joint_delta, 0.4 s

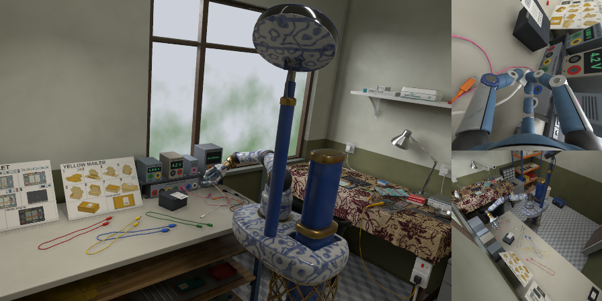R joints 43 88 61 44 -6 77 -40, 665 -39 105, 10 85 -52, 92 12 37, 8, tips 0 -15 147, 5 3 143, -10 10 146. Torso joints 529. Base. Camera -873 1087 818, 75 -61 -26, -61 -79 9

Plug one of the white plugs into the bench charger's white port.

R571447487645529309596492t500514493i492497495m514487490 B500500500
